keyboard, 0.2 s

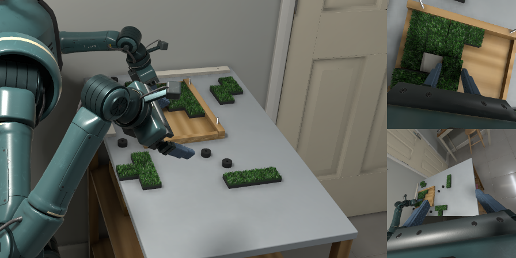R 10 634 1022, 55 59 59, 43 40 -81, 110. L -44 943 1696, 40 91 14, 33 0 -94, 47. Base. Camera 1001, 4 53 85, 100 -7 0

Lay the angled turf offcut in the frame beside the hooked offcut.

L> a1 f1 s1 x10
